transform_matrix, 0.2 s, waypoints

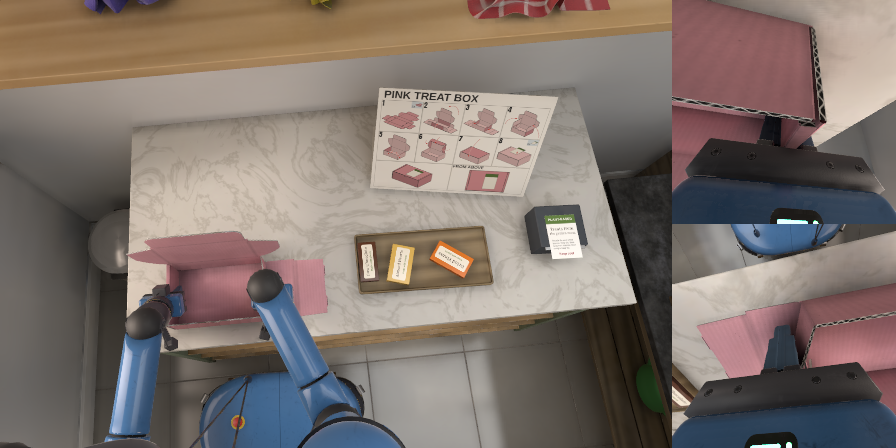R 388 -66 28, 0 0 -100, -4 100 0, 0. L 432 197 23, 47 2 -88, -4 100 0, 13. Base. Camera 178 -208 1292, 31 -1 -95, -5 -100 0
right matrix: -0.999 -0.038 -0.002 0.388 -0.038 0.999 0.000 -0.066 0.002 0.000 -1.000 0.028; gripper: 0.000
left matrix: -0.882 -0.041 0.470 0.432 -0.036 0.999 0.019 0.197 -0.471 0.000 -0.882 0.023; gripper: 0.013
base: 0.000 0.000 0.000

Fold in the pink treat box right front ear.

right matrix: -0.999 -0.038 0.001 0.398 -0.038 0.999 0.000 -0.030 -0.001 0.000 -1.000 0.029
left matrix: -0.882 -0.038 0.470 0.432 -0.033 0.999 0.019 0.198 -0.471 0.002 -0.882 0.018; gripper: 0.000
